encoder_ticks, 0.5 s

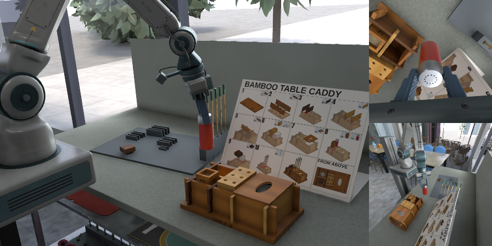R joints 2 28 -34 117 28 30 -14, 476 -248 1012, 16 -13 -98, 65 76 1, 41. Torso joints 598. Base. Camera -325 -913 1345, 69 65 -32, 66 -75 -7
2076,2364,1666,3381,2361,2387,1892,41,598,0,0,2048

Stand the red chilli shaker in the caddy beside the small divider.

2280,2368,1728,3343,2400,2423,1595,1,598,0,0,2048
